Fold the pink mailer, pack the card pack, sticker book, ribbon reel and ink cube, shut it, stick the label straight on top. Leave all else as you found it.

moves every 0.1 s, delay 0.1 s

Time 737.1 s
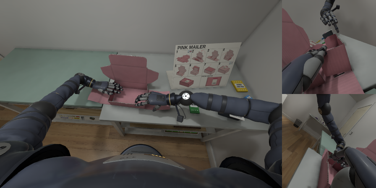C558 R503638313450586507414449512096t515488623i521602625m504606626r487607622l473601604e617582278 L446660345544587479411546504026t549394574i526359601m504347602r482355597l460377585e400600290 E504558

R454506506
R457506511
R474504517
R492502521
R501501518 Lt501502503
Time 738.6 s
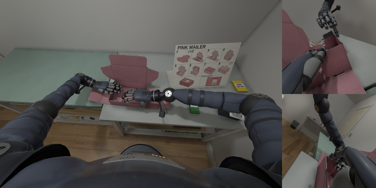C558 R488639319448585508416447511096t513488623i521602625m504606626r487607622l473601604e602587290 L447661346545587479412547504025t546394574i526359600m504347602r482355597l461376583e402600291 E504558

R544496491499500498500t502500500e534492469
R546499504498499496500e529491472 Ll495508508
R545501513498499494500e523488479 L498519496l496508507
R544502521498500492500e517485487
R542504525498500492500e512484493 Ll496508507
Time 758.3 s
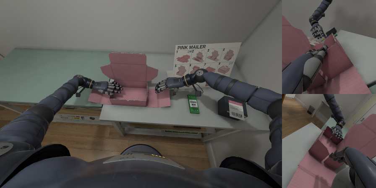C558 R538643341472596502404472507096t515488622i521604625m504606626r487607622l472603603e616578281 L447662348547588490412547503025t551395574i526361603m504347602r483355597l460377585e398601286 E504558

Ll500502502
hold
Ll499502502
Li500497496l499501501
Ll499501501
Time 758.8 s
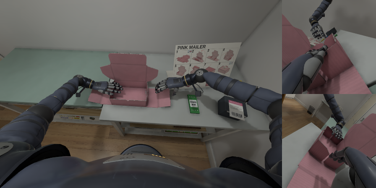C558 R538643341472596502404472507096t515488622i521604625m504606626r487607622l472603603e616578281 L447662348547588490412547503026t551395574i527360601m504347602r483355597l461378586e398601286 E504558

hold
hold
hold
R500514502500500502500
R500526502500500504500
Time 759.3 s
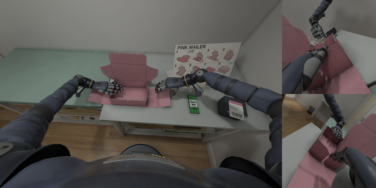C558 R538644341472596502404472507096t515488622i521604625m504606626r487607622l472603603e616578281 L447662348547588490412547503026t551395574i526360601m504347602r483355597l460377585e398601286 E504558

R499529502500500504500
R499524503500500504500
R496513502500500504500
R492502502500500505500 Lt498504506
R490494503500500507500
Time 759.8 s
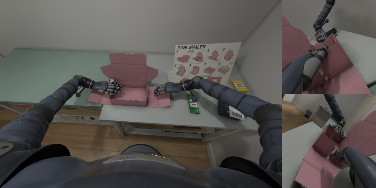C558 R537654341464593503407464507096t515488622i521604625m504606626r487607622l472603603e612587280 L447662348547588490412547503026t551395574i526360601m504347602r483355597l460377585e398601286 E504558

R490490503500500509500t500501501
R488488502501500510500e498505498 Lt499503507
R487489503501500511500t501503501
R482494503500500512500t501507502
R477501503500500513500t501509503e484524496 Lt497503506l500501501
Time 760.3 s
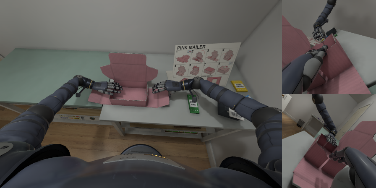C558 R531648342449586504415448506096t515481620i521604625m504606626r487607622l472603603e611590279 L446662348547588490412547503026t551394574i526360601m504347602r483355597l460377585e398601287 E504558

R473507503500500509500t500508503e482523499 Lt497503505
R474507503 Lt497504506
R479495503t500504501 Lt502506508l500502503
R483483503 Lt504507509
R481476503 Lt503506509
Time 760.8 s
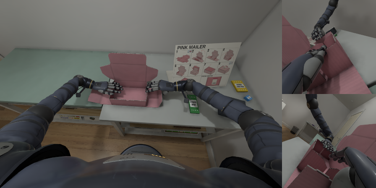C558 R520647342440580504420440506096t515484622i521604625m504606626r487607622l472603603e605597279 L447662348546588490412547503026t550394573i526360601m504347602r483355597l460377585e397601286 E504558

R477474504t500510503 Lt501506508
R472475504t500512504
R468479504t500514504e493493513 Lt498505508
R467485503e490495514 Lt498504507l500502502
R467490504e487498514 Lt498503507
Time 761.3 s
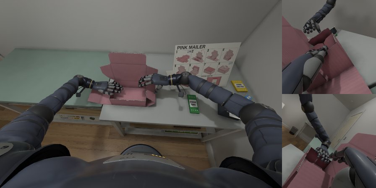C558 R508633343441581505420441506096t515487623i521604625m504606626r487607622l472603603e604593284 L447662348546588490412547503027t550395575i526359601m504347602r483355597l460377585e397601287 E504558

R468494504500499500500 Lt497503506
R468497504500499499500t500503500 Lt499504506
R469501505500500499500t500499499 Lt500505506l500501501
R474503504500501499500t500500499 Lt500505507
R496496502 Lt500504507
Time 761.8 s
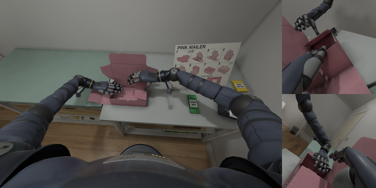C558 R492630344443582504418443506096t515491623i521604625m504606626r487607622l472603603e597591292 L447662348546588490412547503026t549394574i526359601m504347602r483355597l460378586e397601286 E504558

R522485501499500500500t500509503i500496501m500496500r500496500l500496502e520489493 Lt500504507
R540484500t500517502i500488501m500488500r500488500l500490505e530487486 Lt499504507
R546490499t500515501i500490500r500488500l500490505e530491481 Lt500505507
R548498499t500508499i500493499m500489500r500488500l500489503e527495478
R548503500t500506499i500493499m500489500r500488500l500489502e524496477 Lt502506507l500502502
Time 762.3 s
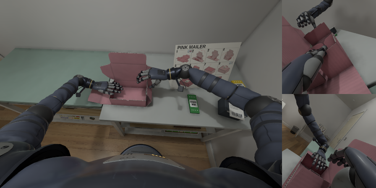C558 R508623343443582504418443506071t515507625i521592626m504595626r488595622l472592608e606586287 L447661348546588490412547503026t550394574i526359601m504347602r483355597l460378585e397601286 E504558

R548502503500500501500t500509500i500490500m500488500r500488500l500494500e520496480 Ll500502503
R548500506500500502500t500504500i500489500m500488500r500489500l500496500e516495483 Lt501505507l500502503
R543507504500500502500t500503500i500496500m500495500r500495500l500496500 Lt500504507
R535516501499500502500t500502500i500496500m500496500r500497500l500497500
R519514501t500499500i500499500m500499500 Lt499504506l500502502
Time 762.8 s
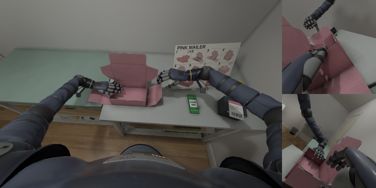C558 R534626343441580505420440506051t515514625i521580626m504580626r488579622l473581609e616584276 L447662348546588491412547503027t550395575i526359601m504347602r483355597l460377585e397601286 E504558

R505506503t500507499i500494499m500496499
R499502503t500502500i500498500m500499500r500499500 Ll500502502
Rt500507499i500496499m500497499 Lt500504506
Rt500498500i500501500m500501500
Lt501504506
R505512502m500501500 Lt500503506l500501501
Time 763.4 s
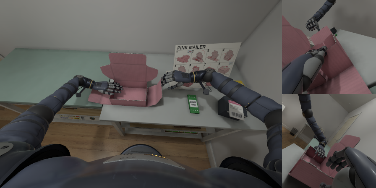C558 R537628343440580504420440506043t515519624i521576625m504577625r488578622l473580609e617586274 L447662348546588490412547503026t549395574i526359600m504347602r483355597l460378586e398601286 E504558

R515531502e494516495
R515540501500500501500 Lt500504506
R503535502
R493529503500500502500 Lt500505507l499502502
R490528503e482520502
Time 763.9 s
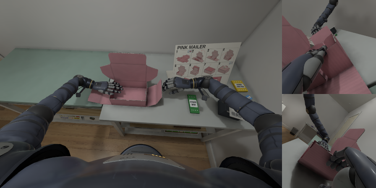C558 R541642343439579505421439506046t515516624i521577625m504577625r488578622l473580609e613593273 L447662348546588490412547503026t549394574i526359600m504347602r483355597l461378585e397601286 E504558

R485517503500500504500 Lt500504507l499502503
R477498503500500508500 Ll499502503
R470486504501500509500e485515499 Ll500502503
R466486505501500508500 Ll500502503
R463491505500500507500 Lt499504506l500502502
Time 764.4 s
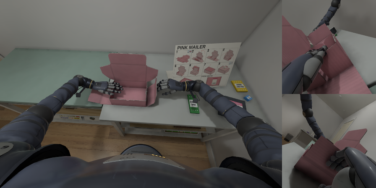C558 R528643344429570505430428505045t515516624i521577625m504577625r488578622l473580609e602604274 L447662348546588491412547504026t549394574i526359600m504347602r483355597l460376585e397601286 E504558

R463496505500500507500
R464500505i500501500 Ll499504504
R465502505500500498500
R473502504499500495500e494498509
R487502504 Lt500503505
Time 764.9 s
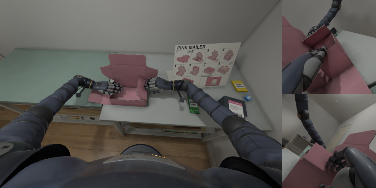C558 R511642345426567505433426504045t515516624i521577625m504576624r488578622l473580609e594608277 L447662348547588492412547504027t548395575i526359600m504347602r483355597l461378586e397601286 E504558

hold
Rm499502501 Ll499501501
hold
R495502503500500497500 Lt500503504
R489503505500500492500m500501501 Lt501503504l499501500
